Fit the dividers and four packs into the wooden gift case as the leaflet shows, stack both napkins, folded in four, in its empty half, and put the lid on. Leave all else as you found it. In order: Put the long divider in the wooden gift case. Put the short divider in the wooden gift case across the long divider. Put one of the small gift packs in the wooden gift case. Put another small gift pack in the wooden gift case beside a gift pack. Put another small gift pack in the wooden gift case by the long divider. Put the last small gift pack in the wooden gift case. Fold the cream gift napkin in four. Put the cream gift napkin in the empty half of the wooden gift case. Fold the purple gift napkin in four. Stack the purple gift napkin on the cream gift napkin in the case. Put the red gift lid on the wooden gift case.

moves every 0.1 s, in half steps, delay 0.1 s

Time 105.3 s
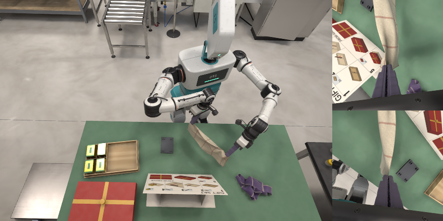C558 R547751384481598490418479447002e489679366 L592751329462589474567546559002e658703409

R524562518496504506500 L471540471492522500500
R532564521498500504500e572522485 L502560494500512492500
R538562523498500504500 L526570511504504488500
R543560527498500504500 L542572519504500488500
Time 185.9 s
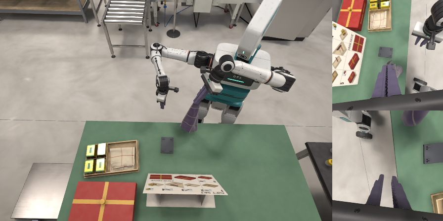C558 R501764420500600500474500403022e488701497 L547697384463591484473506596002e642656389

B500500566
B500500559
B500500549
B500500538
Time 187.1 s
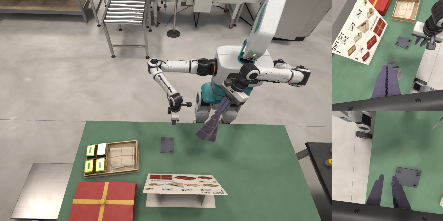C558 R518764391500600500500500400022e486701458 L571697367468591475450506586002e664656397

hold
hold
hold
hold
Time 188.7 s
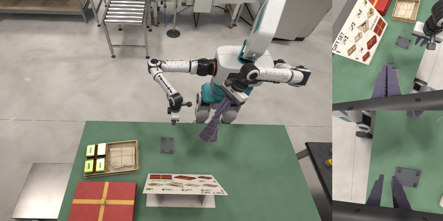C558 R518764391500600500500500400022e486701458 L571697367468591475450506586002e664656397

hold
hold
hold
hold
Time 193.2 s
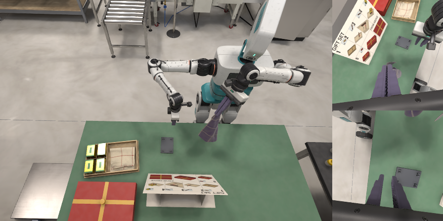C558 R518764391500600500500500400022e486701458 L571697367468591475450506586002e664656397

L514516496504500494500
L528536493508500488500
L544558485512498482500
L558574483516498478500
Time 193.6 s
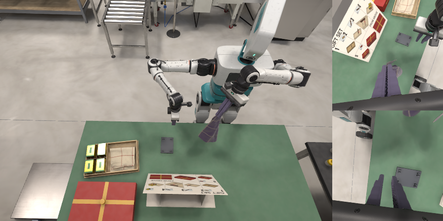C558 R518764391500600500500500400022e486701458 L574701366472593478450506586002e664657396

L568582481516498478500
L574582480514498480500
L578580478510500484500
L582578478506500490500
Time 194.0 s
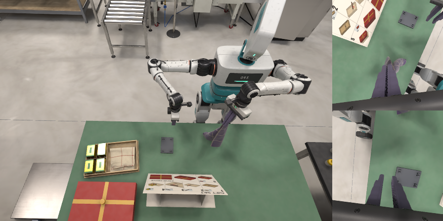C558 R518764391500600500500500400022e486701458 L589718362487599489449503586002e668664390

L584578478504500494500
L584576478504500496500
L584576478504500496500
L585578476504500496500
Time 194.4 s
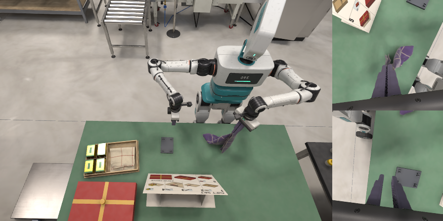C558 R518764391500600500500500400022e486701458 L607736357493599493450503586002e683672385

L585578476504500496500
L584576478504500496500
L584576478504500496500
L587576476504500496500e554534505
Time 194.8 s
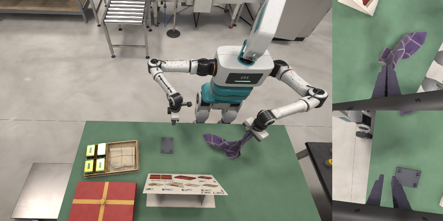C558 R518764391500600500500500400022e486701458 L626753352495600496450501586002e698681384

L585576476502500496500e552530509
L585576476502500496500
L584574478504500496500
L582570478502500496500
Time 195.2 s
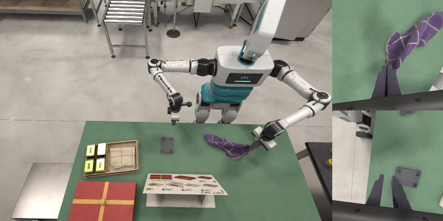C558 R518764391500600500500500400022e486701458 L645770347498600498450500587002e710689385

L576562478
L572552479502498498500
L568544481
L562536483
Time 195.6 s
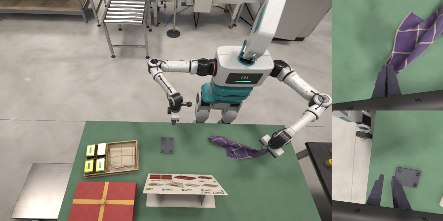C558 R518764391500600500500500400022e486701458 L662784342500600500450500586002e718696388

L548528487
L534520489
L520512494
hold
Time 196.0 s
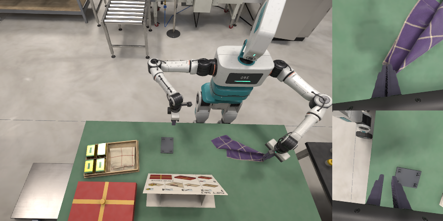C558 R518764391500600500500500400022e486701458 L673791339500600501449499586002e723700390

hold
hold
hold
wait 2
R520502488500512500503
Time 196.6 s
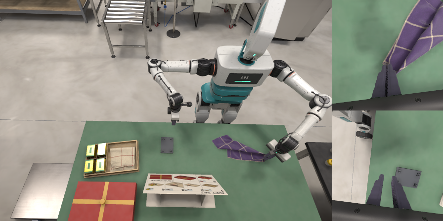C558 R518764391500600500500500400022e486701458 L674791339500600500449500586002e723700390

R542504477500526500508
R569506461500540500500
R589508450500552500514
R601510442500560500500
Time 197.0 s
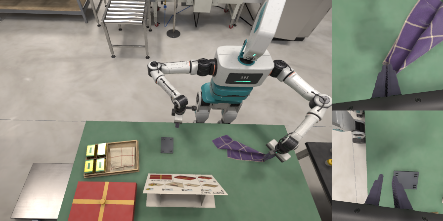C558 R527765386500600500482500402030e486700449 L674791339500600500449500586002e723700390

R605512440500564500505
R605512440498564498500e548490387
R605510440498564498500e558486393
R605510440498564498500
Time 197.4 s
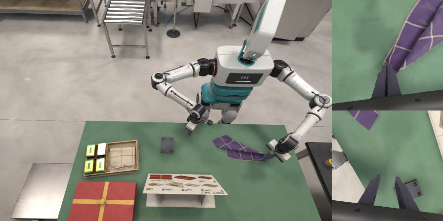C558 R550767373499600501439500421041e494698423 L674791339500600500449500586002e723700390

R607510438498564500503
R607510440498564500500
R607510440498564498500
R605510440498564498500e595502430
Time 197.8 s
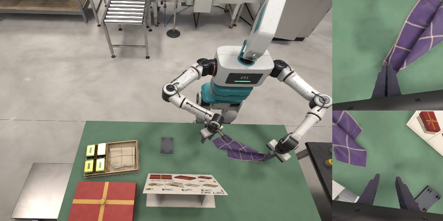C558 R574769359499600501409499459044e512697400 L674791339500600500449500586002e723700390

R605510440498564498500e601500438
R601508442498560498500
R589510448498554500500
R565512461498540500500
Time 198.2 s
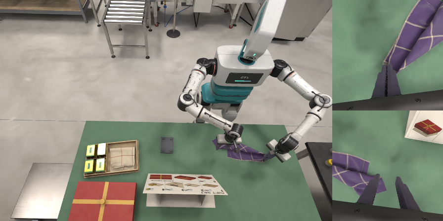C558 R597772346500600501400500505044e534698386 L674791339500600500449500586002e723700390

R539512475498526498500
R514506486
R502502496
R500500500498500500500
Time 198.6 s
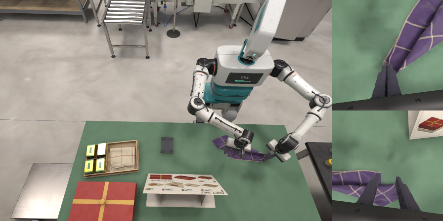C558 R607774340500600501404500527044e546700383 L674791339500600500449500586002e723700390

hold
hold
R516504502500498500500
R538508505500496500500
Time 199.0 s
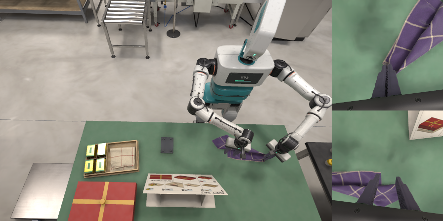C558 R607774340500600500404500527044e545700383 L674791339500600500449500586002e723700390

R566512509500492500500
R582518512500490500500e566504491
R574536512498492500500 Le500498500
R552554509498494500500
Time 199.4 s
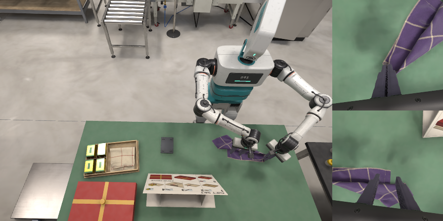C558 R620777342500600501402500522044e556701381 L674791339500600500449500586002e723700390

R526568505
R506574500
R500558500
R500540500
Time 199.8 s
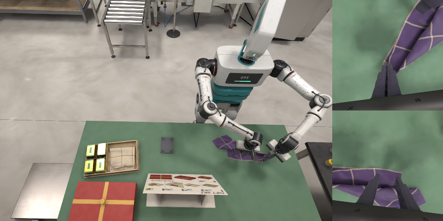C558 R627791343499600500402499519044e564709381 L674791339500600500449500586002e723700390

R500520500
hold
hold
hold
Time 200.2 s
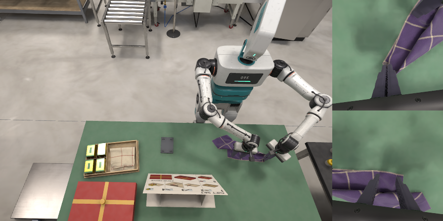C558 R627796344500600500402500519044e564712381 L674791339500600500449500586002e723700390

hold
R500514500
R500528500
R500528500
R500522500
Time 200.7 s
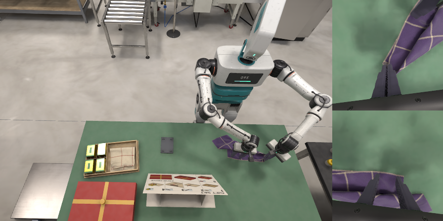C558 R627799344500600500402500519044e565714382 L674791339500600500449500586002e723700390

R500518500
R500516500
R500510500500500500497
hold
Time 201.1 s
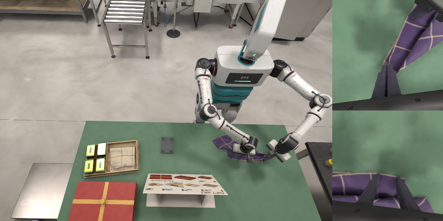C558 R627803343500600500402500519044e566716382 L674791339500600500449500586002e723700390

hold
hold
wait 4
R500504502500502500500
hold
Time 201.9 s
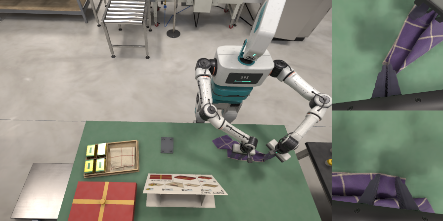C558 R627803343500600500402500519041e566716382 L674791339500600500449500586002e723700390

R500504500502502500494
hold
R500504502500502500490
R498504502500502500493
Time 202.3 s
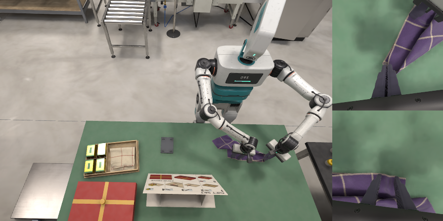C558 R627803343500600500402500520031e566716382 L674791339500600500449500586002e723700390

R498504502500502500490
hold
R500504500500500500493
R500506500
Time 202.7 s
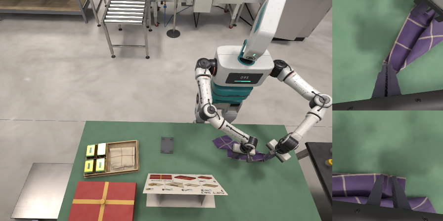C558 R627803343500600500402500522015e565716382 L674791339500600500449500586002e723700390

R498506500502502500494
hold
R498506502500502502495
hold
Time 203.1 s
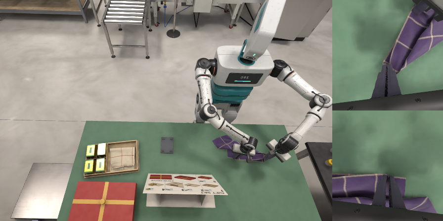C558 R627803343500600500403500523002e566716382 L674791339500600500449500586002e723700390

hold
R500504500500502500500
hold
hold
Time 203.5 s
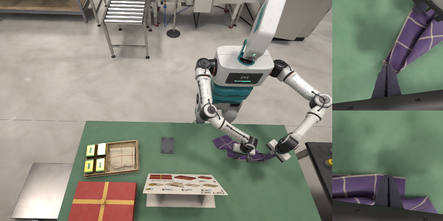C558 R627803343500600499403500524002e566716382 L674791339500600500449500586002e723700390

R500484504 L498478504500494500500
R500462506 L496454512500488500500
R498438508502500500500 L496430520500478500500
R496424510 L493418526500470500500
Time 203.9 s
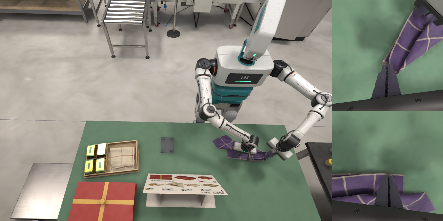C558 R627798344500600500403500524002e564714382 L673784340500600500444500583002e724697391

R496420512 L493410534500462500500
R498418514e482454498 L493406544500452500500
R496416518502498500500e482448498 L493404550502444500500
R491414526 L491404552502440500500e513444526
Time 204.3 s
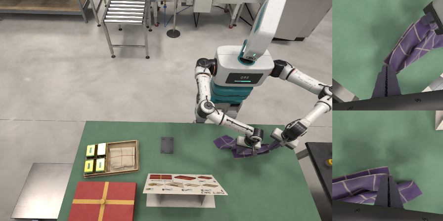C558 R626779347500600500403500523002e560705381 L672764349500600499420500560002e729688396

R485412534502498500500 L491408554502438500500e513446528
R483410540500498500500 L491412556500438500500e513454528
R481412546 L493424556498438502500e517462532
R481412548502498500500 L493432554496438504500e517464534
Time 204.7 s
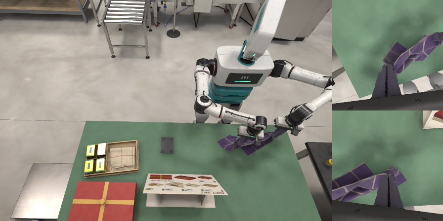C558 R623760355501600499402501522002e553694381 L670744361500600498401500517002e733677402

R481414550502496500500 L491440554494438506500e515466534
R479416554500496500500 L491444554494438506500
R477420558 L493450554492438508500
R475426561498496498500 L493458554490438510500
